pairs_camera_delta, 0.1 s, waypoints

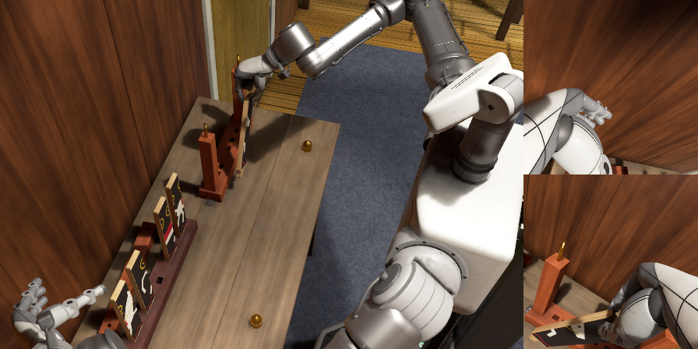R -36 -205 1472, -6 68 73, -96 -23 14, 1, tips 17 40 135, 17 66 136, 7 47 74, -11 44 66. L -327 191 897, 25 -43 87, 95 -8 -31, 104, tips 9 10 133, 25 -112 135, 7 -113 135, -11 -113 131. Base. Camera 1305, 0 -63 -78

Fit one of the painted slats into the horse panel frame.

R: position x=+10 y=-39 z=+32 rotation rx=+1.9 ry=+2.0 rz=+1.3 grip=-1 thumb thumb_x=+1 thumb_y=+6 thumb_z=-1 index index_x=+1 index_y=-6 index_z=-1 middle middle_x=+0 middle_y=-1 middle_z=+1 ring ring_x=+0 ring_y=+0 ring_z=-1 | L: position x=+0 y=+0 z=+0 rotation rx=+0.5 ry=-0.7 rz=-0.2 thumb thumb_x=+0 thumb_y=+0 thumb_z=+0 index index_x=+0 index_y=+0 index_z=+0 middle middle_x=+0 middle_y=+0 middle_z=+0 | base forward=+0 left=+0 turn_left=+0.0
